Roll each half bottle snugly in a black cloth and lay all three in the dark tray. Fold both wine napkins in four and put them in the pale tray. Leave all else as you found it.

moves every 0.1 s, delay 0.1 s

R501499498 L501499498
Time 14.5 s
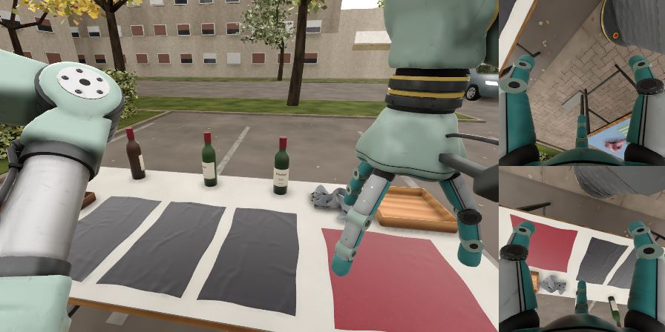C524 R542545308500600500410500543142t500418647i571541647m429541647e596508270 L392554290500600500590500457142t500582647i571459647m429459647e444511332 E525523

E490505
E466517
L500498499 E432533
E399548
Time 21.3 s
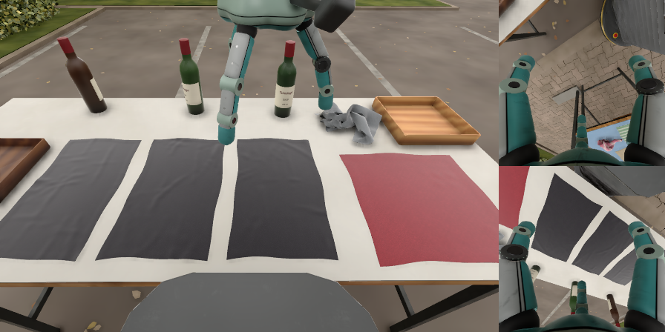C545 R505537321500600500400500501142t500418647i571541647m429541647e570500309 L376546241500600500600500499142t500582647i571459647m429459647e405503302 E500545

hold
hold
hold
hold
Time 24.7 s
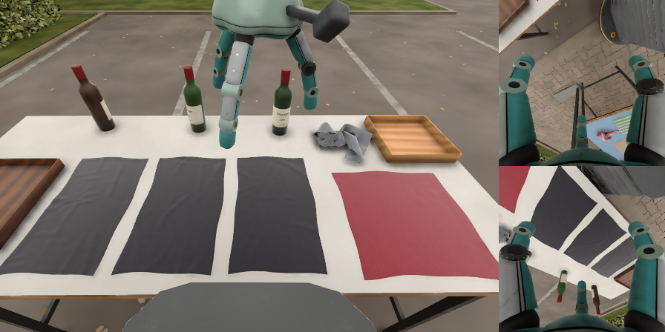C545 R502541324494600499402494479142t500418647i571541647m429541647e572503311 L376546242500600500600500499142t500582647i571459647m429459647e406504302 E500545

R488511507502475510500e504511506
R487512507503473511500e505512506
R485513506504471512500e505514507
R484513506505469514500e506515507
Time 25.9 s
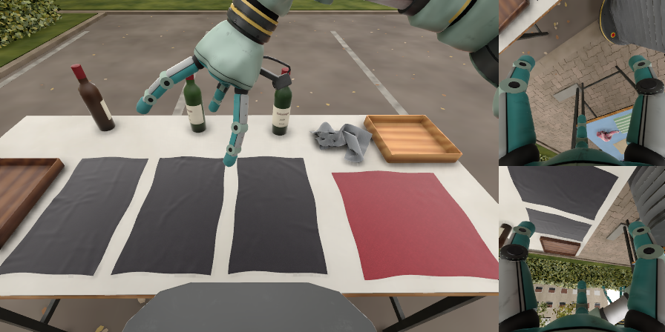C545 R479554331443582490493483402142t500418647i571541647m429541647e579520318 L376546242500600500600500499142t500582647i571459647m429459647e405504301 E500545

R477500508523474528500e509525506
R479498510525478529500e509525505
R481496512528481529500e511526504
R484494515530485529500e510527504
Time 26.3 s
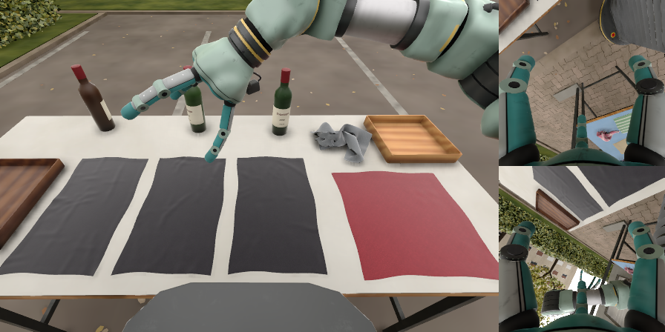C545 R469553335421561489526516405142t500418647i571541647m429541647e583529319 L376546242500600500600500499142t500582647i571459647m429459647e405504301 E500545

R487493518532489529500e511527503
R491493521534494528500e511527502
R496493525535499526500e512529501
R500494528536504523500e510530501
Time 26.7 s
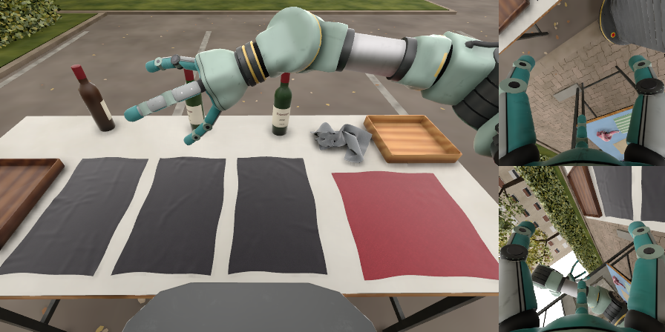C545 R464551342406533497524561424142t500418647i571541647m429541647e586538320 L376546242500600500600500499142t500582647i571459647m429459647e405504301 E500545

R505496531537509520500e510529500
R510498533537513517500e509528499
R514501535536517513500
R519505536535521509500
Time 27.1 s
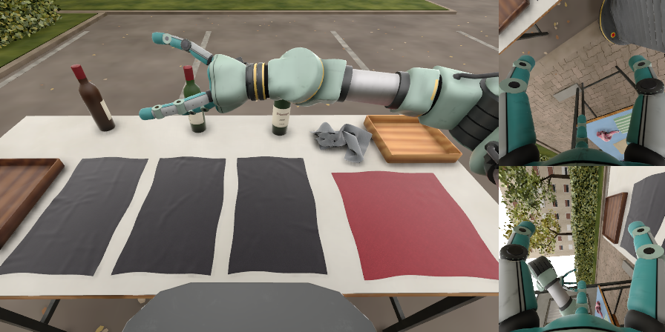C545 R466549355402506517499591459142t500418647i571541647m429541647e590547320 L376546242500600500600500499142t500582647i571459647m429459647e405504301 E500545

R523507536535524505500e507528498 Le502502504
R527510535533526501500e507527497
R531516535531529496500e508528496
R535521533528530491500e506525496
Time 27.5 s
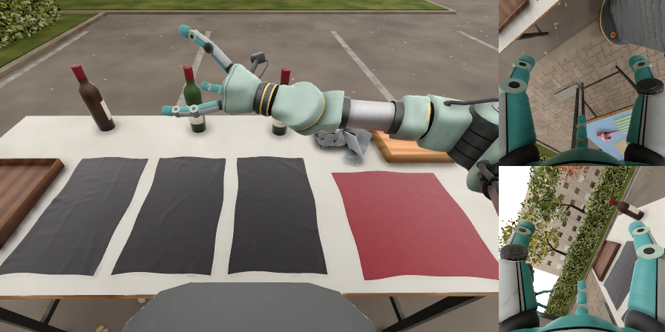C545 R474552369411489544489599503142t500418647i571541647m429541647e593556319 L376546242500600500600500499142t500582647i571459647m429459647e405504301 E500545

R538524531526531487500e507524495
R541526527523531484500e505524495
R543528523521530481500e506523494
R543531520518529478500e505522494
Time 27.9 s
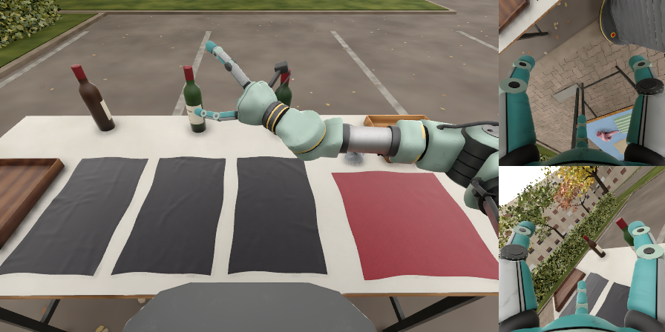C545 R488561381431484570513593534142t500418647i571541647m429541647e596564316 L376546242500600500600500499142t500582647i571459647m429459647e405504301 E500545

R543531516515528475500e505519494
R542532512512527474500e505518494
R542531508510526473500e504518494
R541530505508524472500e504516494
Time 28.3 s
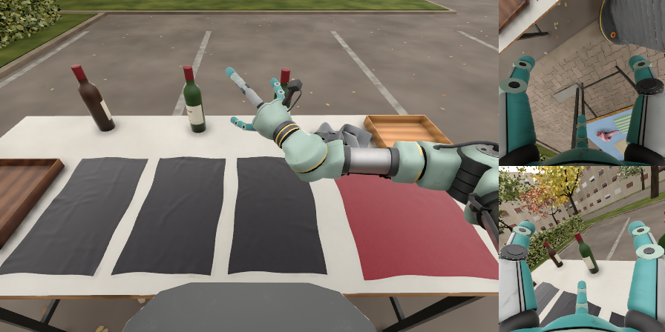C545 R505574388454487588553575539142t500418647i571541647m429541647e598571314 L376546242500600500600500499142t500582647i571459647m429459647e405504301 E500545

R539528502506522472500e504515494
R536526499504519472500e504513494
R534525497503517473500e503511495
R531523496502516475500e503511495
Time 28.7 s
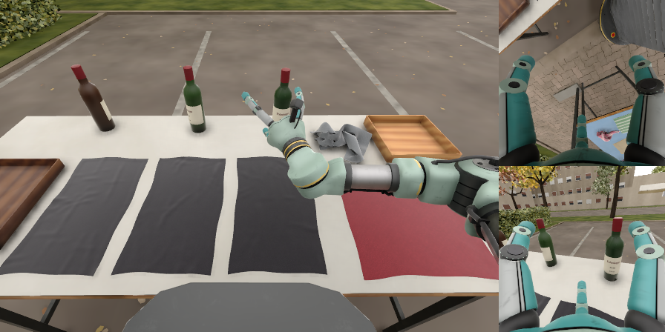C545 R519585389475493597584548525142t500418647i571541647m429541647e600576312 L376546242500600500600500499142t500582647i571459647m429459647e405504301 E500545

R528521495501514477500e503511495
R524517494500512479500e501510496
R522514494499510481500e502508496
R519512494499509484500
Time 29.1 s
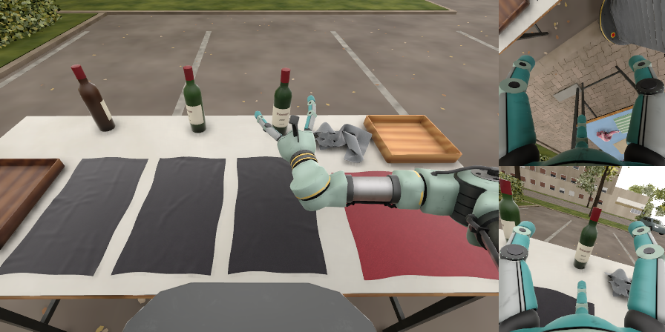C545 R529593387490497600597520510142t500418647i571541647m429541647e601579310 L376546242500600500600500499142t500582647i571459647m429459647e405504301 E500545

R516510495499507486500
R512508495499506489500
R509505496499504492500
R506503497500503495500
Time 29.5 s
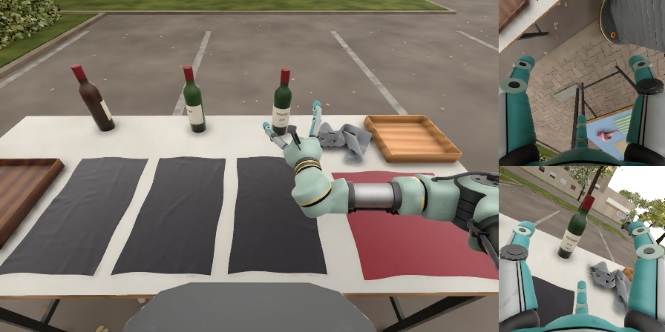C545 R535596386499500600600503501142t500418647i571541647m429541647e602581309 L376546242500600500600500499142t500582647i571459647m429459647e405504301 E500545

hold
R502499499500501499500
hold
hold
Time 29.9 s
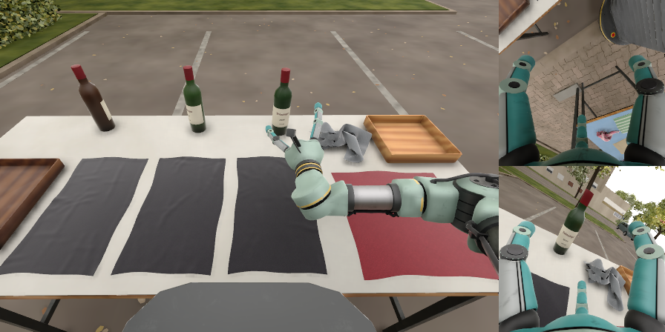C545 R536597386501500600600500499142t500418647i571541647m429541647e602581309 L376546242500600500600500499142t500582647i571459647m429459647e405504301 E500545

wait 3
R501498498
R501497498
hold
hold
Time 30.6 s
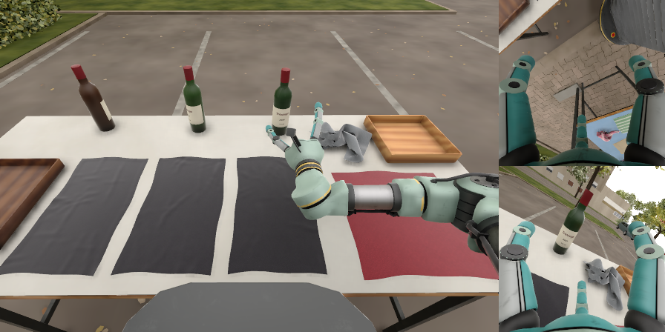C545 R536597385501500600600500499142t500418647i571541647m429541647e602581309 L376546242500600500600500499142t500582647i571459647m429459647e405504301 E500545

hold
R500501503t500506500i495497500m505497500
R499504507t500508501i495497501m505497501
R498507514t500507502i490494503m510494503
R497509520t500500499i499499499m501499499
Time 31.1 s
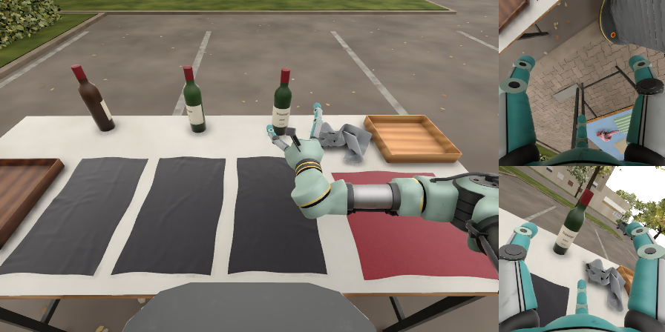C545 R536598387501500600600500499136t500424647i566538647m434538647e600581310 L376546242500600500600500499142t500582647i571459647m429459647e405504302 E500545

R497512527t500501499i498499499m502499499
R497514531i500500498m500500498
R497514534t500503500i498499499m502499499
R497512535t500504501i494497501m506497501
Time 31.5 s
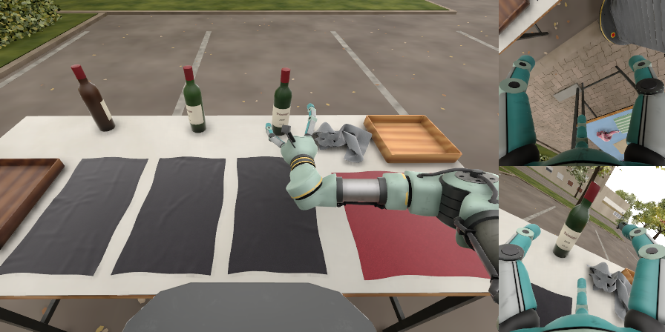C545 R534603398501500600600500499130t500426647i563536647m437536647e595581313 L376546242500600500600500499142t500582647i571459647m429459647e405504301 E500545

R498510535t500515502i481489502m519489502
R498508535t500502500i496498501m504498501
R500507536t500498499i505503499m495503499
R500505537
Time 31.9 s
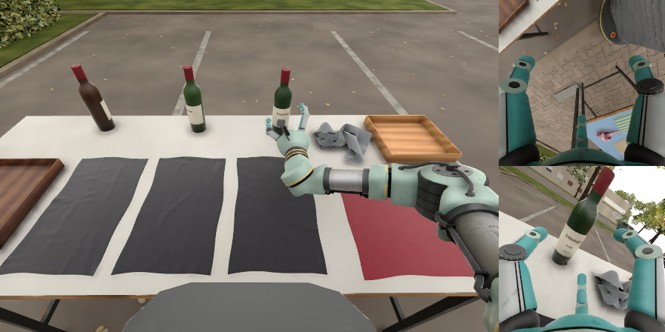C545 R533607411501500600600500499109t500434648i553530648m447530648e586580317 L376546242500600500600500499142t500582647i571459647m429459647e405504301 E500545

R501504537t500497499
R501503536
R501502532
R501501528
